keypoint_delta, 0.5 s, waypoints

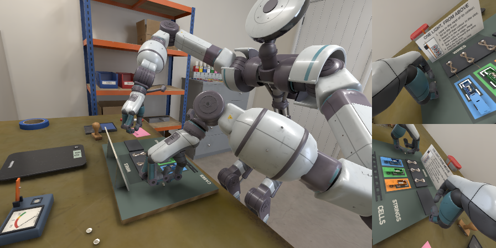R -200 292 726, 0 100 0, -31 0 -95, 3, tips 24 41 134, 27 76 135, 9 54 93. L -36 328 438, 0 100 0, 89 0 46, 3, tips 24 -41 133, 26 -76 136, 8 -54 92. Base. Camera 357, 3 31 95, 100 -9 0

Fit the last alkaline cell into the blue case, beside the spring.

R500500500499500495502500504t500499500i500500500m500500500 L500505500496500499504500503t501495500i501505500m500500500 B500500500
